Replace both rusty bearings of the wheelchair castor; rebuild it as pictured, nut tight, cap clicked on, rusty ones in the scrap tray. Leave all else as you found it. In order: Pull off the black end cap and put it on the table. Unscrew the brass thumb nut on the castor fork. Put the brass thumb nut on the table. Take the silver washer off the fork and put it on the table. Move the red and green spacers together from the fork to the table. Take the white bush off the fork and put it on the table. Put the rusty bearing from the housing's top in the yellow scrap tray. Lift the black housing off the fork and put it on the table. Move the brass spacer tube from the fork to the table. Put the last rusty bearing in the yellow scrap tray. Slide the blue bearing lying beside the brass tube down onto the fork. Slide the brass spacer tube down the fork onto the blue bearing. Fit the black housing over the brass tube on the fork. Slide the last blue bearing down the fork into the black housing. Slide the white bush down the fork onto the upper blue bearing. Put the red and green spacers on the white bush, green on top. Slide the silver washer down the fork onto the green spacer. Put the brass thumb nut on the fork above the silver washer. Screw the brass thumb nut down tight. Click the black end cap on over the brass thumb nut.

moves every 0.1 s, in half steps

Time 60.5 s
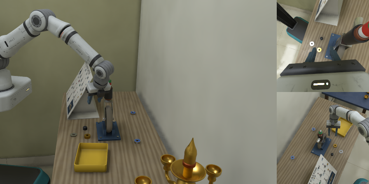C520 R451637577473587542584500554046e390541580

R567410514502512499500
R565410521502510499500
R560414531500508500500
R547428544500508500500
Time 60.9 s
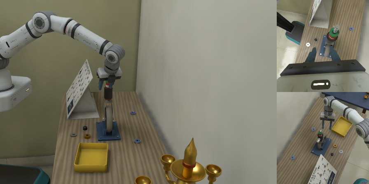C520 R465619581476587544588501548046e393543582

R532452555502508499500
R507492563
R491524564
R483534552
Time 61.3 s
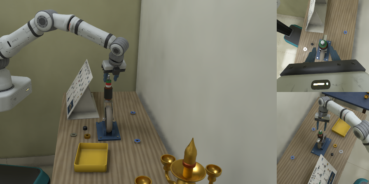C520 R468616594477586545589500545046e393541588

R486528534500500500460
R490516516500500500460
R496508508500500500460
R498502501500500500465
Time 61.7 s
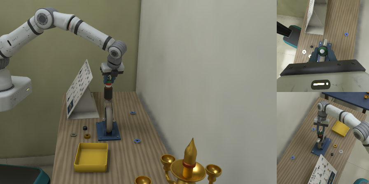C520 R465620598477587545589500545029e392539590

hold
hold
hold
hold
R500490500
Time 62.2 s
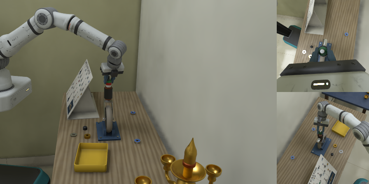C520 R465620598477586545589500545027e392539590

R500476500
R500458500
R498446501
R498436501
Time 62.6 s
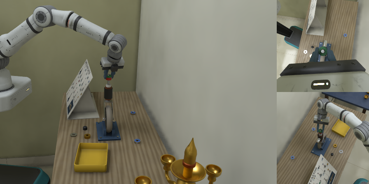C520 R465613598477587545589500545027e391537591

R500428500
R500434494500502500500
R504448486
R507486470500506500500
